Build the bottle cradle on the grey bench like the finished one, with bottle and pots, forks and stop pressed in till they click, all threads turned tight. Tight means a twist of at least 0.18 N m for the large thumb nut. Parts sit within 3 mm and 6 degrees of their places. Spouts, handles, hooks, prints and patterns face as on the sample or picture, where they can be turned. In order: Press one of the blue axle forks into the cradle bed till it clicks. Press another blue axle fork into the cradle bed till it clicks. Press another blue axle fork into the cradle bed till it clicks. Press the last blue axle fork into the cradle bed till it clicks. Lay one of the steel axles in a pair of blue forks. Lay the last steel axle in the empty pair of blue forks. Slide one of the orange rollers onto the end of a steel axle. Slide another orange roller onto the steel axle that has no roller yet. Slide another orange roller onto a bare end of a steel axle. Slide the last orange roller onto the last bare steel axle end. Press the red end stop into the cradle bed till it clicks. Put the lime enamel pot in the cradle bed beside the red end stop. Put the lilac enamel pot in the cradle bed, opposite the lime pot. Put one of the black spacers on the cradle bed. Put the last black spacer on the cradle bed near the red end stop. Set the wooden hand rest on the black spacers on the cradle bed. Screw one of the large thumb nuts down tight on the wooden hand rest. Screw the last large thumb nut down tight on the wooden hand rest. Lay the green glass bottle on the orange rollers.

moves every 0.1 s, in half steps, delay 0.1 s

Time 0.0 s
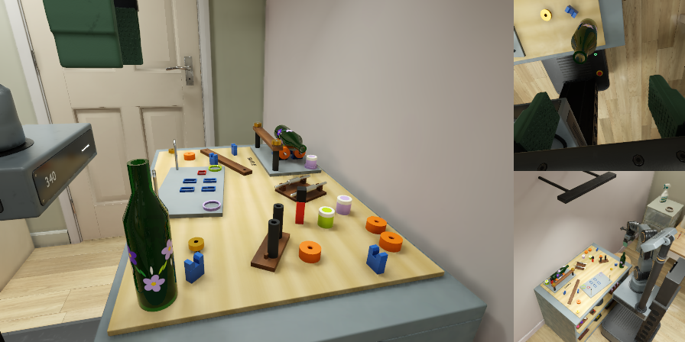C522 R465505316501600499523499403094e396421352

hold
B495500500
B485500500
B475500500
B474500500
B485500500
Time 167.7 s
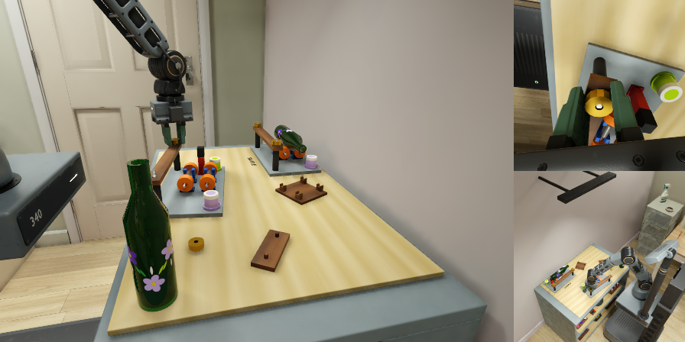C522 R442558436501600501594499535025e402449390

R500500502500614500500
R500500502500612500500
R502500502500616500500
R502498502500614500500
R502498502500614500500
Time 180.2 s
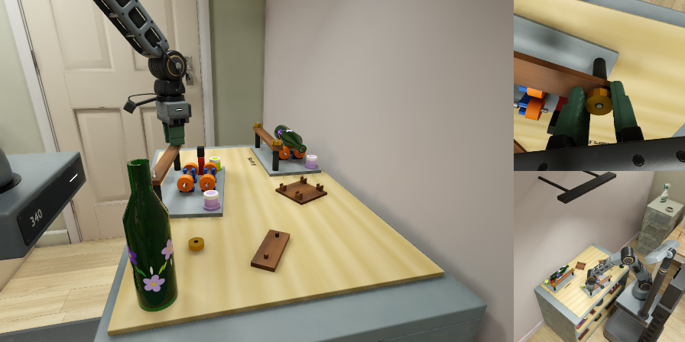C522 R442558436501600500441500580025e402449390

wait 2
R500500500500546500500
R500500500500592500500
R500500500500614500500
R500498500500614500500
R500498500500614500500
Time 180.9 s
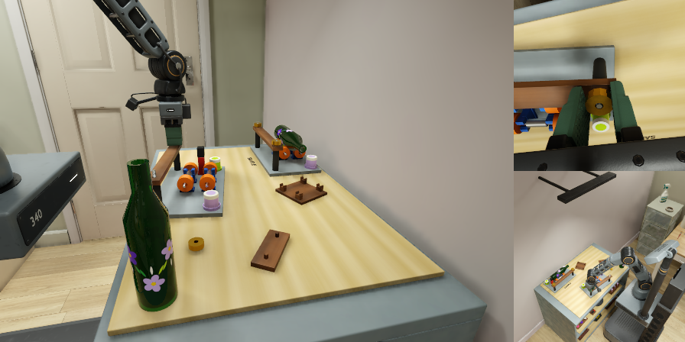C522 R442558436501600500499500600025e402449390

R500498500500614500500
R500498500500614500500
R500498500500614500500
R500498502500612500500
R500498502500614500500
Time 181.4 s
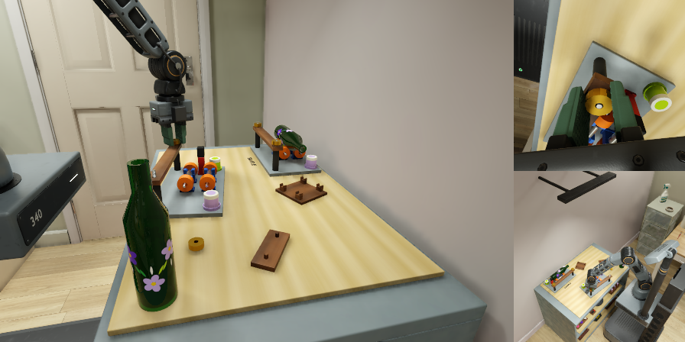C522 R442558436501600500579499562025e402449390

R500498502500616500500
R500498502500616500500
R500498502500614500500
R502498502500612500500
R502498502500614500500
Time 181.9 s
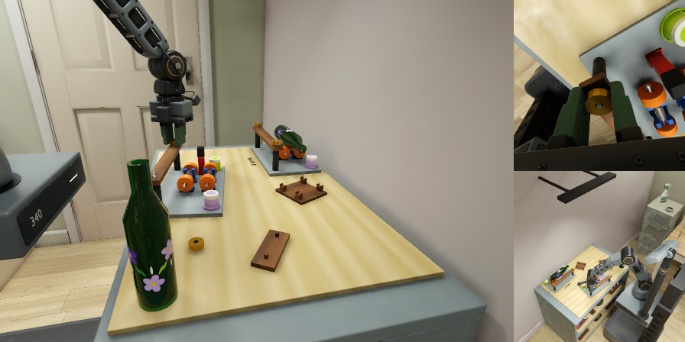C522 R442558436500600500594500465025e402449390

R502498502500616500500
R502498502500616498500
R502498502500614498500
R502498500500614500500
R502498500500616500500
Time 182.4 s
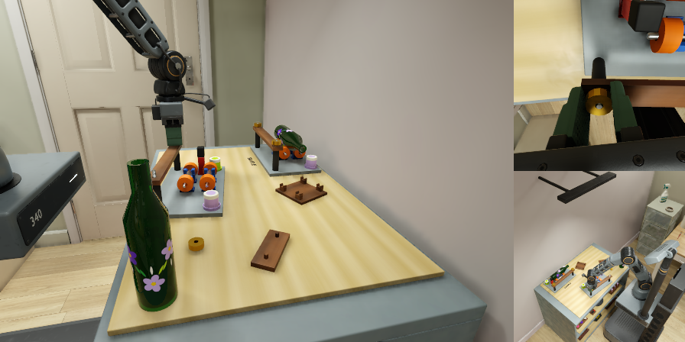C522 R442558436501600500519500402025e402450390

R502498500500614500500
R502498500500616500500
R500500500500486500500
hold
hold
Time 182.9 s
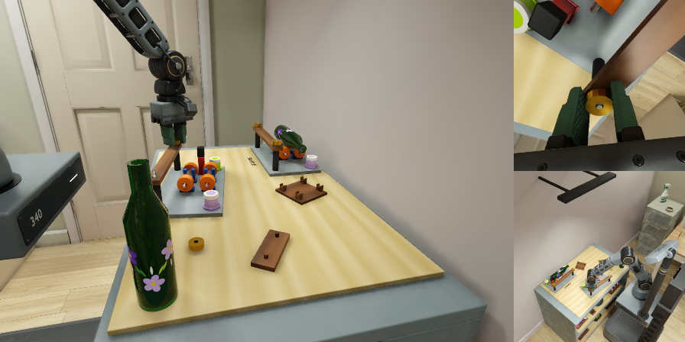C522 R442558436500600501449501414026e402450390

hold
hold
R500500500500508500500
R500500500500516500500
R500500500500522500500
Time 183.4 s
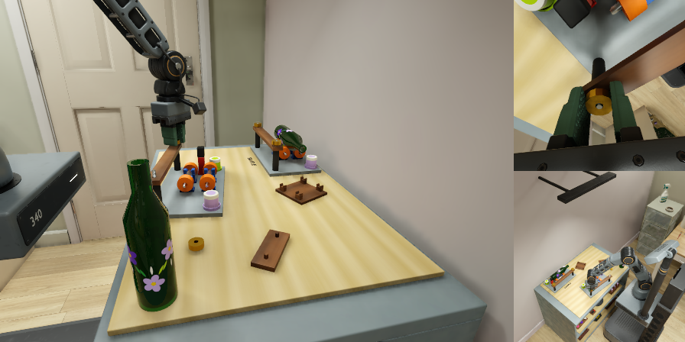C522 R442558436500600501462501408024e402449390

R500500500500524500500
R500500500500518500500
hold
hold
R500500500500506500512
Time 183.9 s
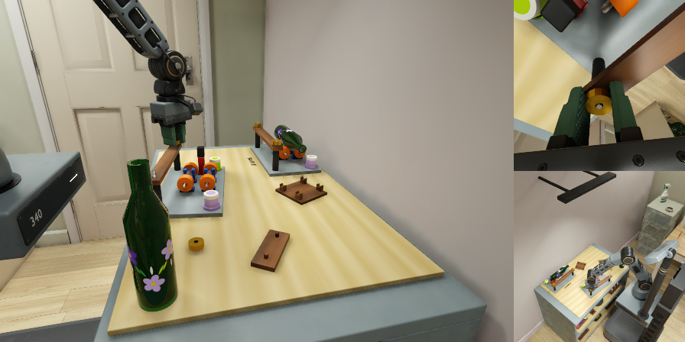C522 R442558436500600500452501412024e402449390

hold
hold
hold
R500500500500502500500
hold
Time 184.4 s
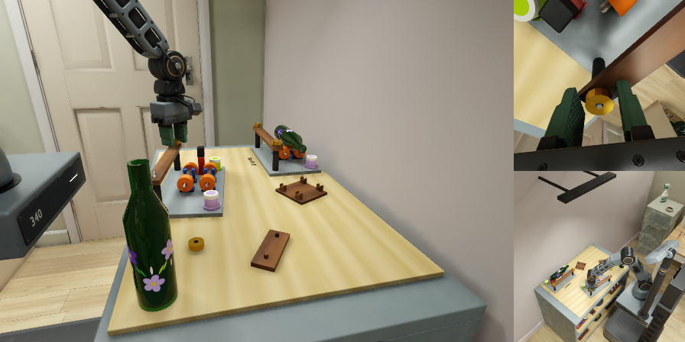C522 R442558436500600501450501413037e402449390

R500496498
R500480498
R504464492500500500505
R518458467500498500500
R533462438500496498500
